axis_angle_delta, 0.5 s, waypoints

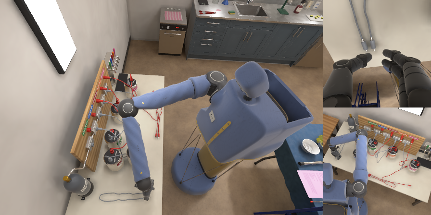R 610 160 91, -10 -1 -100, -46 -88 5, 27, tips 0 -25 177, 15 24 178, -15 24 178. Base. Camera 657 349 1460, -21 -53 -82, -95 29 6

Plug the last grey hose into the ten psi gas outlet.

position: 0.2 0.4 -2.4; rotation: 0.10 -0.40 0.91 13.0; gripper: 2.7; index: 0.0 0.0 0.0; middle: 0.0 0.0 0.0
base: 0.0 0.0 0.0
